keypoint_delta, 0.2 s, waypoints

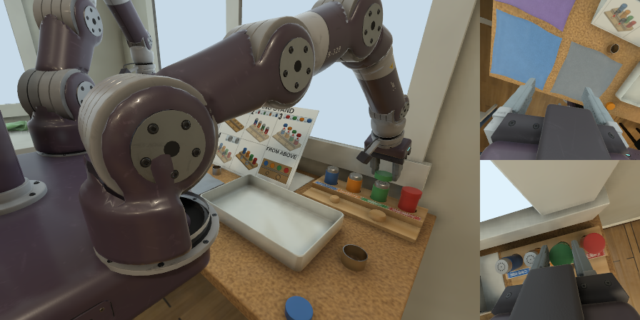R 424 273 613, 37 87 32, 65 1 -76, 45. L -317 147 865, 5 100 7, 82 0 -57, 94. Base. Camera 393, 1 37 93, 100 -2 0

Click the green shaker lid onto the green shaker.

R504505503507499494495499509 L500500500 B500500500
